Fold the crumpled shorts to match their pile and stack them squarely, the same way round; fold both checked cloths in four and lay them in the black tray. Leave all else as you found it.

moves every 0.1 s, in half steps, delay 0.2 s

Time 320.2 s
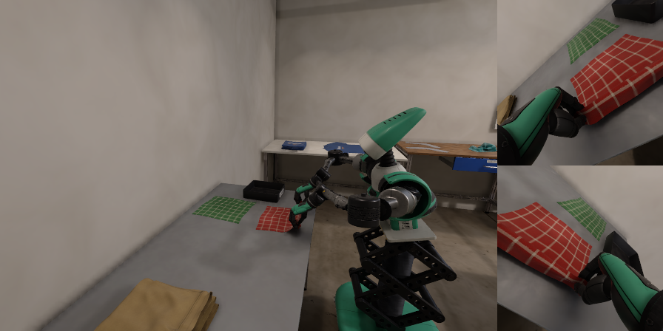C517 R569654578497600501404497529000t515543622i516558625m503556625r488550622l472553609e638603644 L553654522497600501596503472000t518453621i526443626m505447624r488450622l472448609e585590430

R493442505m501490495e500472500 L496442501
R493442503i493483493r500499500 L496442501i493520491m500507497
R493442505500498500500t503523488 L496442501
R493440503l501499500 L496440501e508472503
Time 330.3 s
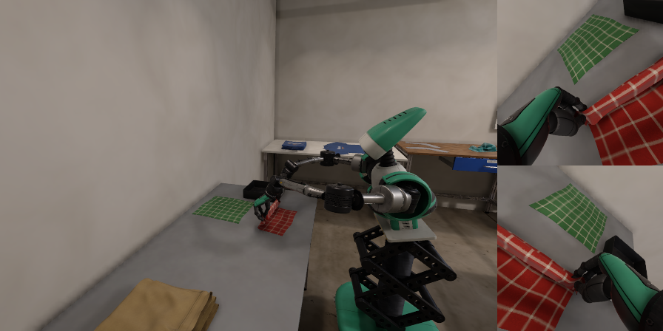C517 R537651587515599494410516540000t516546622i527555626m504553625r488549622l473550609e621602632 L513652533515599493590484460000t517452621i529445626m503448625r488453622l472450609e573591455

R527520487497500493500 L526522490497500493500
R525520488497500493500 L526522490497500493500
R520518492498500494500 L522518491496500495500e503496492
R515514494499500496500 L514512492
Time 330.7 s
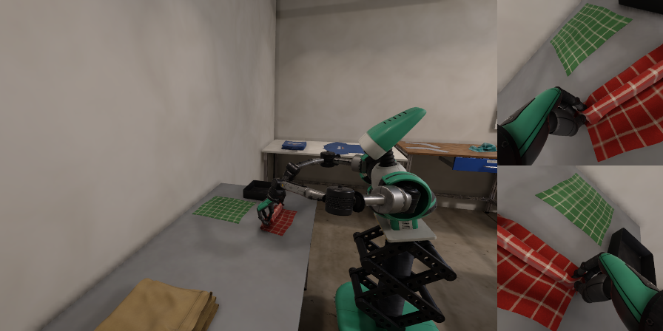C517 R542655584521597491411522540000t516546622i527555626m504553625r488549622l473550609e622604633 L518656531521597491589477460000t517452621i529445626m503448625r488453622l472450609e574592453

R509506496 L507504497499500498500
hold
hold
hold
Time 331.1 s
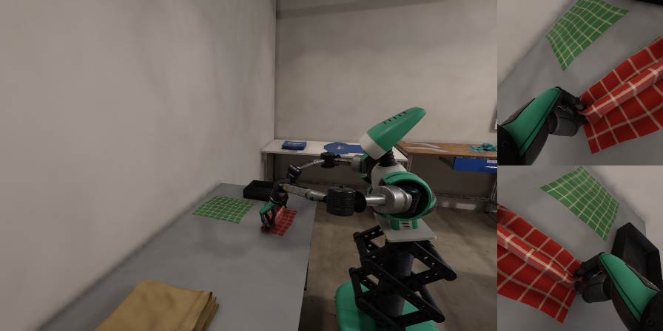C517 R546658583523597490412525540000t516547622i527555626m504553625r488549622l473550609e622605633 L522659529523597489588475461000t517451621i529445626m503448625r488453622l472450609e574592451

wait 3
R500500500501500502500 L500500500501500502500
R500500500501500504500 L498500501502500506500
R500502500503500507500 L496502501503500507500
R500504500504500509500 L496504501504500509500
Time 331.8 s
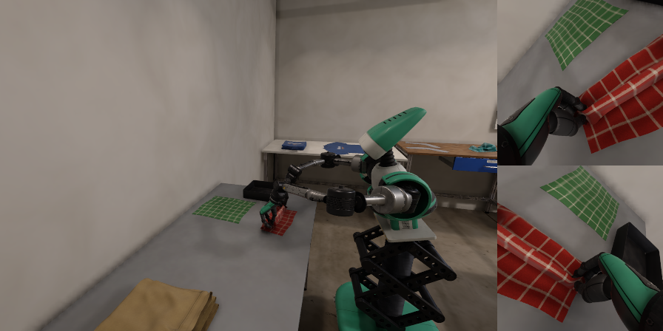C517 R546658583523597490412525540000t516547622i527555626m504553625r488549622l473550609e622605633 L522659529523597490588475461000t517451621i529445626m503448625r488453622l472450609e574592451

R498506501504500511500 L496506501504500511500
R498506501504500511500 L494506502505500513500
R498506501504498511500 L495504504507500512500
R498506501504500511500 L495506504506500510500
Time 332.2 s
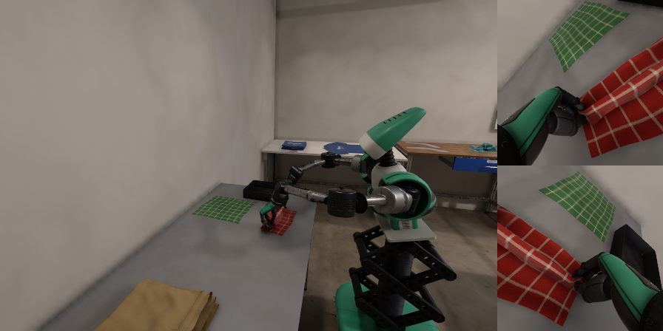C517 R545659583517598493410519540000t516546622i527555626m504553625r488549622l473550609e623605634 L520660529517598492590481460000t517452621i529445626m503448625r488453622l472450609e575593450

R499506503504500511500 L494508502504500511500
R498508501504500511500e507498506 L494510502504500511500
R496508501505500513500 L494510502504500511500
R498508501504500511500 L493508505506500510500
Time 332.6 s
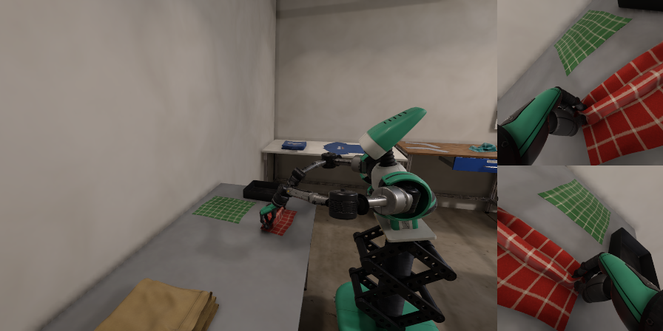C517 R544660584509599496409510540000t516546622i527555626m504553625r488549622l473550609e625606635 L519661530509600496591490460000t517451621i529445626m503448625r488453622l472450609e575594448

R498508501504500509500 L495508504504500509500
R499508503503500507500 L496506501503500507500
L498504501
hold
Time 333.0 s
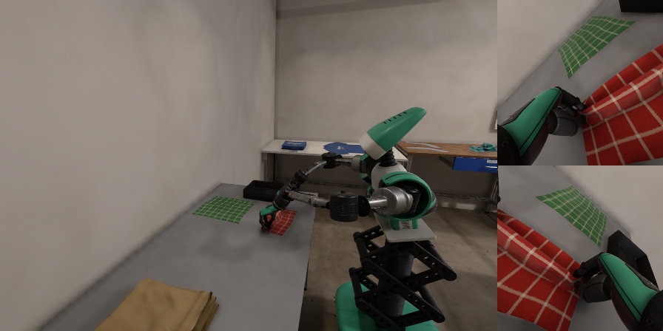C517 R543662584502600499409502540000t516546622i527555626m504553625r488549622l473550609e625606636 L517663531502600499591498459000t517452621i529445626m503448625r488453622l472450609e576595447

hold
hold
R494492502 L494494502
R491484504 L491484504
R485474506 L483474507501502502500
